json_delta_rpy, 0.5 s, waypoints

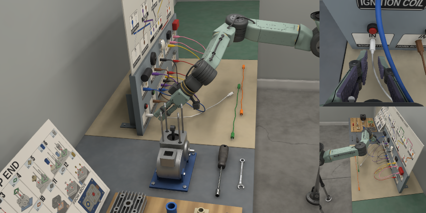R 839 360 69, 69 1 -72, 1 -100 0, 22. Base. Camera 513 1501 812, 24 -82 -52, -97 -23 -8

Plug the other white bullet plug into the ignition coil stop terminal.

{"arm": {"position": {"x": -188.6, "y": -18.4, "z": 20.9}, "rotation": {"roll": -0.1, "pitch": 8.3, "yaw": -23.4}, "grip": 0.37}, "base": {"forward": 0.2, "left": 0.1, "turn_left": 0.0}}
